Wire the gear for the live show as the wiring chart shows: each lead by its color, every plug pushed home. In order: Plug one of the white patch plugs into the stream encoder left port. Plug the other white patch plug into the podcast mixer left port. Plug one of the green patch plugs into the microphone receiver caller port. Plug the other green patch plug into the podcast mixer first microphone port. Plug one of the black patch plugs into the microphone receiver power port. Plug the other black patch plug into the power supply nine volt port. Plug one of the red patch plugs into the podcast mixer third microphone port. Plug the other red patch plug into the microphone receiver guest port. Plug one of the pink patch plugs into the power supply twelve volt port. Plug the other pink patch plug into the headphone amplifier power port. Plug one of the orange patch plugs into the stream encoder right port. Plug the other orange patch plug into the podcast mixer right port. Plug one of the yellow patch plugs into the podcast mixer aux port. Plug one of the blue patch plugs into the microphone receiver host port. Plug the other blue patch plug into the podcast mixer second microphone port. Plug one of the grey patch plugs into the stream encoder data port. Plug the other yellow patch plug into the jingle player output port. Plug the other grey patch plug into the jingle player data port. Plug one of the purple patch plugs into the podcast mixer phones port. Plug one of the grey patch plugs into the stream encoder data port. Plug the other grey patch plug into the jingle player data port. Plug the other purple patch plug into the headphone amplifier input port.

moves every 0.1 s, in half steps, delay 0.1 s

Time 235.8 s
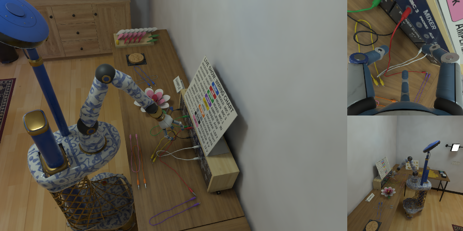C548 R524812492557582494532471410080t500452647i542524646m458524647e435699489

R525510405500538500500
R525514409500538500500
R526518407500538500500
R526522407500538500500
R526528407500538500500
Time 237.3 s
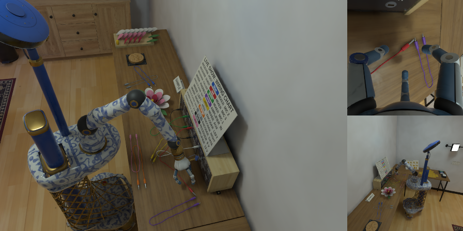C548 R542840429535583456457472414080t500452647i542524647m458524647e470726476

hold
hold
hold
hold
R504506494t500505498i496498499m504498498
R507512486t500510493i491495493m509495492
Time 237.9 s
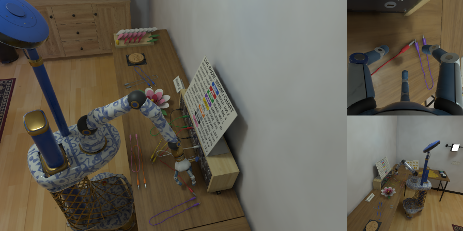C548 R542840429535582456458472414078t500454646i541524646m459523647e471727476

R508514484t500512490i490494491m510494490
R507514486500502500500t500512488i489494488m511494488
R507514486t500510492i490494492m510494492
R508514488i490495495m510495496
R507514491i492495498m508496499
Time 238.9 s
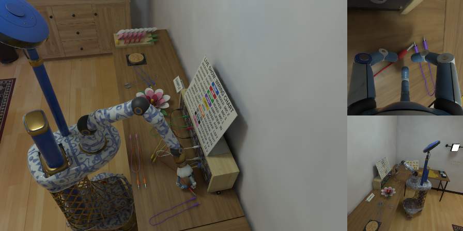C548 R546848423534582455456472415030t500475633i520511633m481511633e475734472

R500514500t500502499i497498498m503499498
R501514502t500506498i494496497m506497497
R500512500t500501500i501500500m500500501
R500512500t500501501i503502502m497502502
R500508500
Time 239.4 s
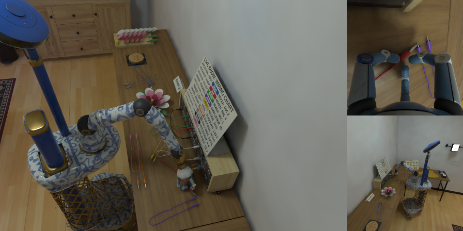C548 R546851423534582455456472415022t500478631i515509631m485509631e477737474

Rt500500501
hold
Rm499500500
R500500500
R500504500
R500508500
R500508500
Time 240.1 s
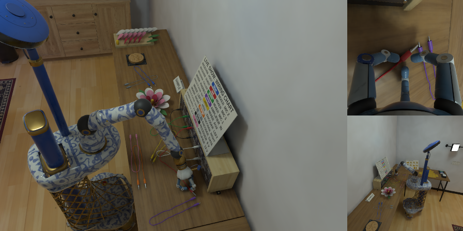C548 R546853423534582455456472415027t500478633i519511633m481511633e477738474

R500508500
R500510500
R500510500
R500510500
R500500500
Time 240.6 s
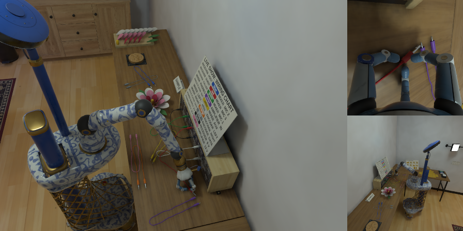C548 R546854423535582455456472415027t500479633i519511633m481511632e478739475

hold
Rt500499500
hold
hold
hold
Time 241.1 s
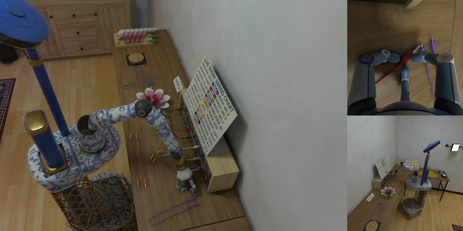C548 R546854423534582455456472415027t500478632i519511633m481511632e478739474

R500502500t500505500i496497500m504497500
R500506500
R500508500i495497500
R499508498t500504501i495498500m503497501
R499508498i495498500m503497501
Rt500504500i500500499m503497500
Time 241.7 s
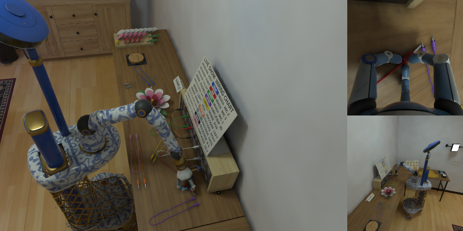C548 R545855423534582455456472415015t500485633i514508633m487508633e478740475

R502510499t500505500i500499500m504497500
Rt500505500m504497500
Rt500499500i500499500
Rt500502498i498498499m501497498
Rt500504497i495497497m504496496
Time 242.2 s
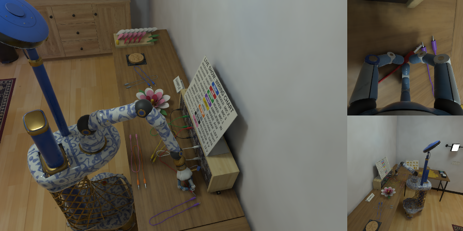C548 R545855423534582455456472415011t500488633i515509632m491507633e478740475

hold
R501504497
R501500497
R501492497i498499500
R501482497
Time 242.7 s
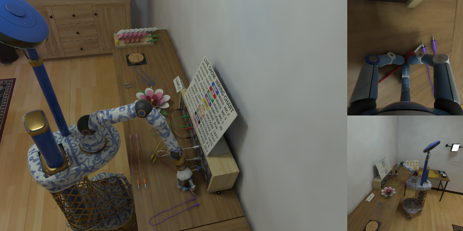C548 R546854423534582455456472415006t500490632i511507630m491506632e478739474

R499472498t500503498i498498499m504497497
R500466500t500504498i497498499m505496497
R500458500i496498498m505496496
R500450500t500505497i496498498m506495495
R500442500t500506497i496497498m507494495
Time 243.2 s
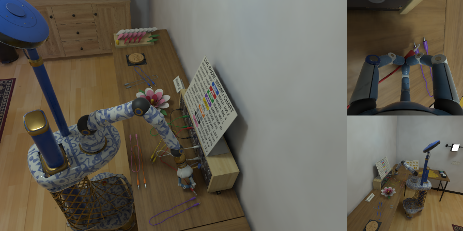C548 R546845423535582455456472415004t500490632i509505629m492506632e474732471

R499438498t500506496i496497498m508494494
R499440498t500507496i497498498m509493493
R500446500i497498499
R500462500
R500476500i496498498
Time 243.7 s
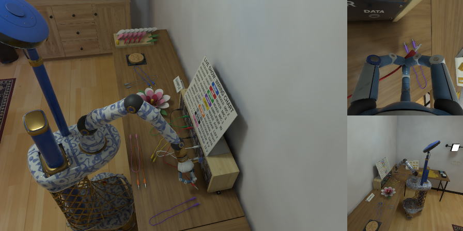C548 R545831423534582455456472415001t500492632i506504629m492507633e467722466

R500488500t500507495m510492492
hold
hold
hold
R494494518500494500500
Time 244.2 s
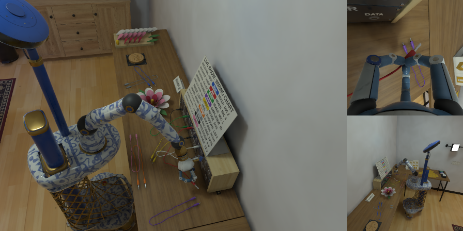C548 R546829423534582455456472415001t500492632i506504629m492507633e466722466

R486486539500486500500e485478530
R477478564497480499500e473466548
R470472584497474499500e462458553
R466468595497472499500
R463468598499470498500t500509495i495497497m511491491
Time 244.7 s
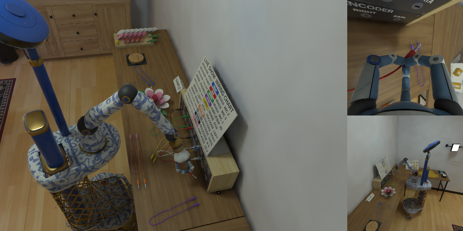C548 R540823440543581461473471408001t500492632i506504629m492507633e458713478

R464468600499468498500t500509494i494496496m512490490
R462466601497468499500t500511492i493495494m513490488
R462466601497468499500t500511492i492495494m514489488
R462468601499470498500
R462470601500470500500
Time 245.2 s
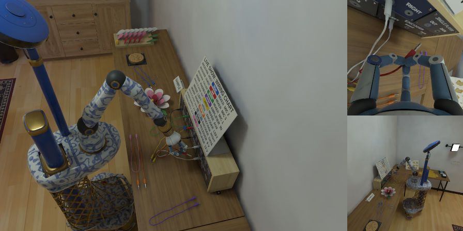C548 R531814467555580474499470405001t500492633i506504629m493507633e443703489

R462468601499468498500
R464468600499468498500
R464468600499468498500
R464468600499468498500
R463468598501468497500
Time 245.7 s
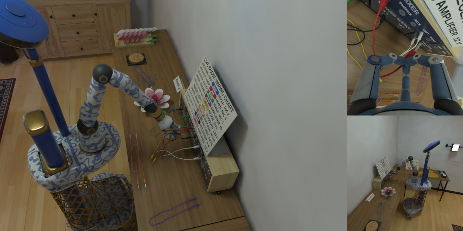C548 R521805493561578490526468409001t500492633i506504629m493507633e428696488

R464466600501468497500
R464466600501468497500
R464466600499468498500
R465474597500470500500
R466504590502476499500t500510493i493496495m513490489
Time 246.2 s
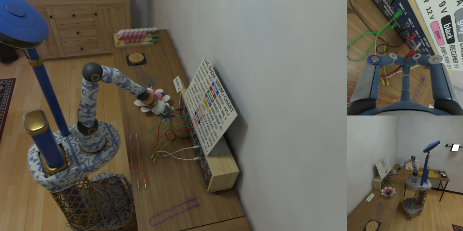C548 R512797520563577508549467419000t500492633i506504629m493507633e419694486

R468540583502484499500t500511492i492495493m514489487
R469572570501492502500t500510493i493496495m513490489
R475586558t500508494i495497496m510491491
R493590544t500509494i494496496m512490490
R510588535t500510493i493496495m513489489
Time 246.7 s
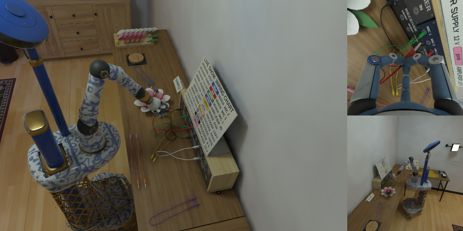C548 R506817538563577513555468423000t500492633i506504630m493507634e429700500

R528580525t500511492i492495493m514489487
R536572518t500512492i491495493
R540566512
R541562509
R542560506
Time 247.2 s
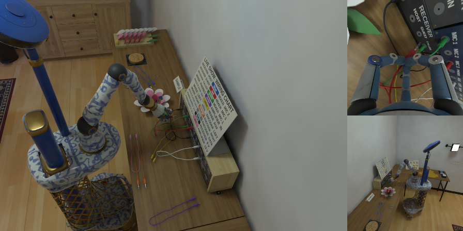C548 R514834543562577513555468423000t500493633i506504630m493507634e446713510

R540558507
R535548505
R525536503
R515518500
R506506500t500509494i495496496m511490491
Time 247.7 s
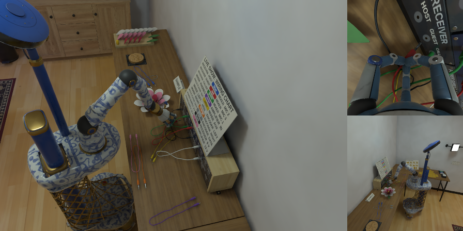C548 R521845544562577513555468423000t500493633i506504630m493507634e456723512

hold
hold
Rm511490490
R504498500
R510498502501502502500
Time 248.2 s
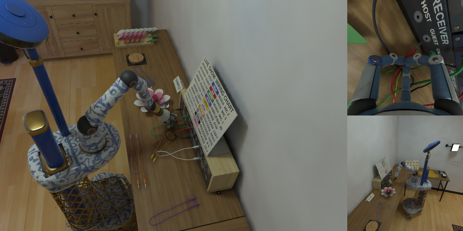C548 R522845544563577513555468423000t500493634i506504630m493507634e456723512

R512498502499502503500
R512498502
R510498502498502501500
R510498502501504502500
R510496502
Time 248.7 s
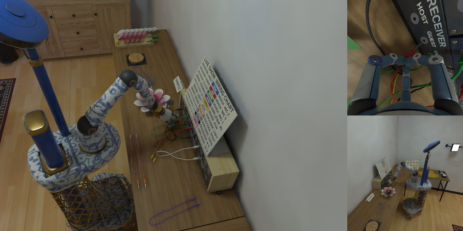C548 R525845545561578511554469422000t500493634i506504630m493507634e456724514

R512498502
R510498502498500501500
R509500501
R508500499
R508502499
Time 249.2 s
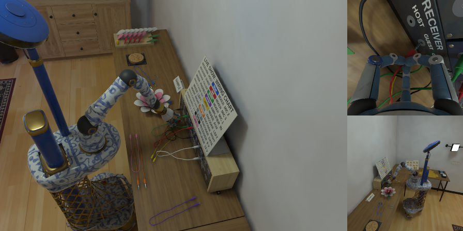C548 R527845545561579511554469422000t500493634i506504630m493507634e455724515

R507500501
R505500502
R507500501
R508498503
R505498502
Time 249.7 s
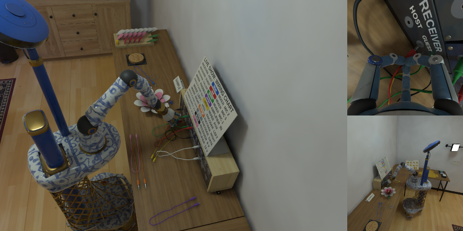C548 R529845545561579511554469422000t500493634i506504630m493507634e456725516

hold
hold
R503500501
R507500501502502499500
R510500502
R512500502
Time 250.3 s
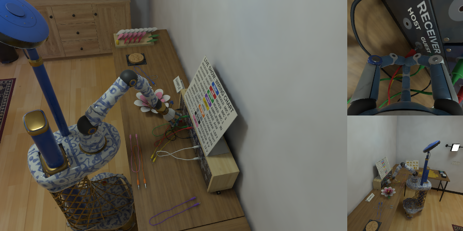C548 R530845546561578511553469421000t500493634i506504630m493507634e456726516

R514500503t500510493i493495495m512489489
R517500504t500511491i492495493m514489487
R515500505t500512491i490494492m515488486
R514498503
R519498503500500500500
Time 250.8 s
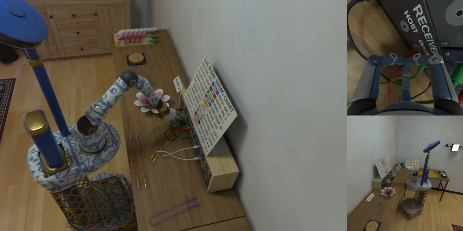C548 R532845546561579511554469421000t500493634i506504630m493507634e456727517

R519498503
R519500503
R516500502
R516500502
R516500502
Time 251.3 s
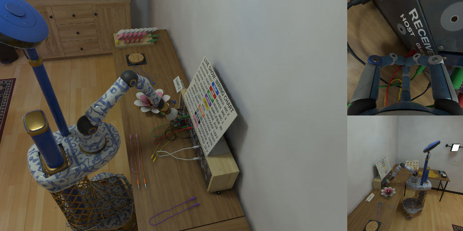C548 R534845547561579511554469421000t500492634i506504630m493507634e456728518

R514502503
R514500503
R516500502
hold
hold
R507502501t500509494i494496496m512490490
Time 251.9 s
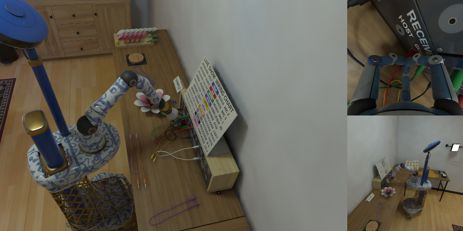C548 R535845547561579511554469421000t500492634i506504630m493507634e456728519

R502500499t500492506i508505508m496500503
R500500500t500471512i526515514m474512511
R497502499t500466512i535520515m467517511
R490496496t500469507i540523514m469517508
R477486492m479511503
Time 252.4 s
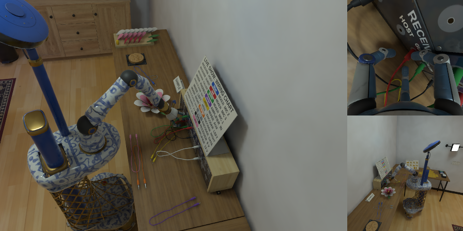C548 R533845547561578511554469421059t500459646i527516644m465521646e456727517

R462460488501500502500i525514503m486507501
R448442485500500504500t500498499i519510500m491504500
R441428484499500507500i505502499
R437422485499500507500i494496500m498501500
R442426485498500505500i491495500m505498500e396448516
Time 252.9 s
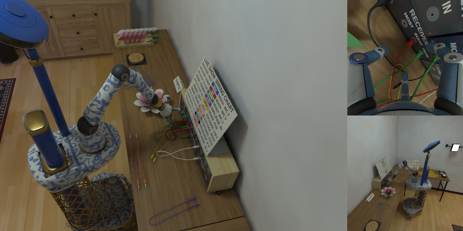C548 R520829543559580511555471422090t500452646i549528647m451528647e441712514

R451434486498502505500i493496500m507497500e418454495
R462448492m506497500e457462466
R470466491498500505500e485470454
R484482492e498482468
Re499494487
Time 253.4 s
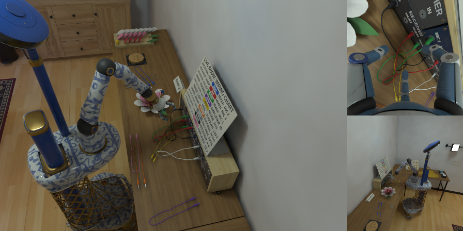C548 R511817541556582510556472422081t500452646i542524647m458525647e430703508

R498500501500500500500
hold
hold
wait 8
B498501500
B493505500
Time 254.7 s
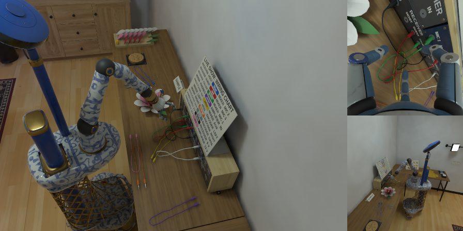C548 R511817541556582510555472422080t500452646i542524647m458525647e429703508

B484511500
B476517500
B469521500
B465523500
B463525500
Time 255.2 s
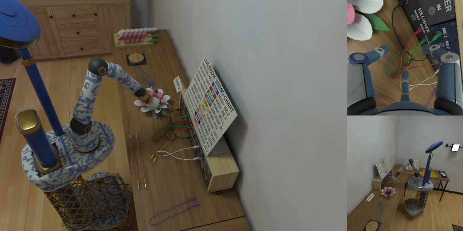C548 R497817542556582510556472422080t500452646i542524647m458525647e413703509

B466524500
B470521500
B476516500
B483511499
hold
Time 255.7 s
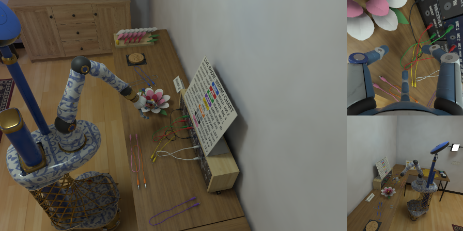C548 R478817543556582510555472422080t500452646i542524647m458525647e396703510

hold
hold
hold
hold
hold
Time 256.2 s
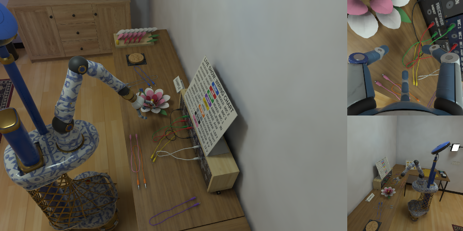C548 R477817543556582510555472422080t500452646i542524647m458525647e396703510

hold
hold
R497496493500492500500
R493496483500484500500
R487496475500478500500e461498525
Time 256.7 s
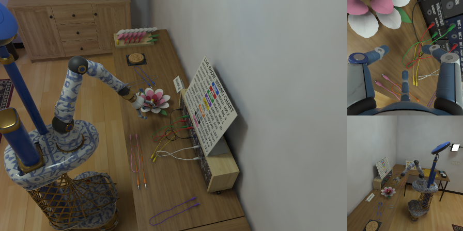C548 R477817542556582512558472424080t500452646i542524647m458524647e394703510

R484494472499474503500e449504539
R483488470500468500500e460500523
R481490460500466500500e485490489
R482490458499464498500e502484469
R481494460500462500500
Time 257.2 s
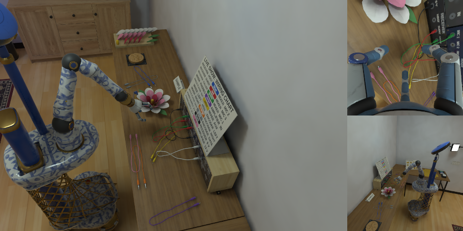C548 R472814534550582526577472442080t500452646i542524647m458524647e387701511

R479498461500460500500
R480500458498462501500
R480502458498462501500
R481504460499462503500
R481508460501462502500
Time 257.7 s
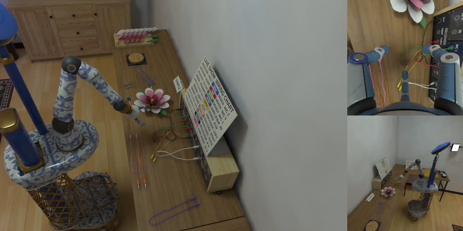C548 R467814524538583541592471473080t500452646i542524647m458524647e392700505

R481512460501462502500
R479516461500462500500
R478520459498460501500
R480522458498460501500
R480524458501462502500
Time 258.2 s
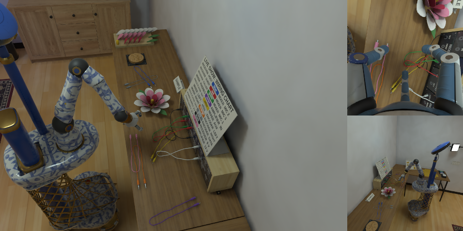C548 R461818514521583552596472506080t500452646i542524647m458524647e402703504

R481526460501462502500
R481530460500462500500
R479532461500462500500
R479536461500462500500e556540500
R482546477500466500500e555546507
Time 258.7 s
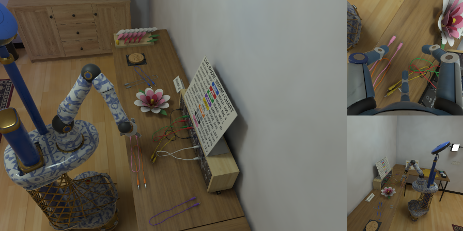C548 R455825504502583556588472538080t500452646i542524647m458524647e416711503

R483564501500472500500e551550513
R485562517500484500500e539544516
R491550521500494500500
R496528517
R499512509
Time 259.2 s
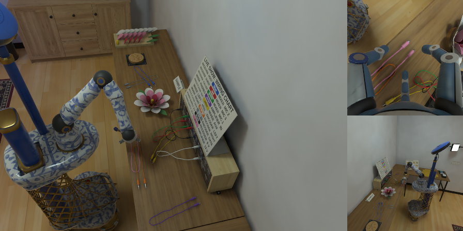C548 R451840505492582556580472553080t500452646i542524647m458524647e426721506

R499500503
hold
hold
hold
R495500509498500505500
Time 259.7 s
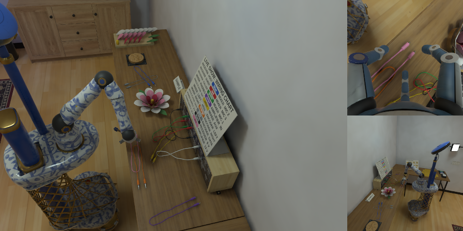C548 R451840506492582556580472553080t500452646i542524647m458524647e426721506

R491500521498500512500
R486500534498498516500
R482502540498498520500
R479506543496500521500
R482512540497500519500
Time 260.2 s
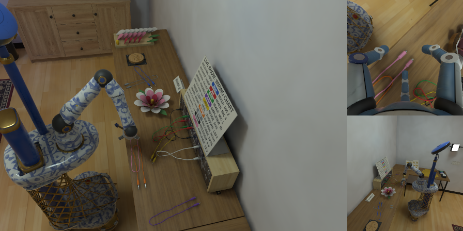C548 R447840514480582554583485554080t500452646i542524647m458524647e424722511

R489520524498500512500
R495522509
R500516500
hold
R500500500
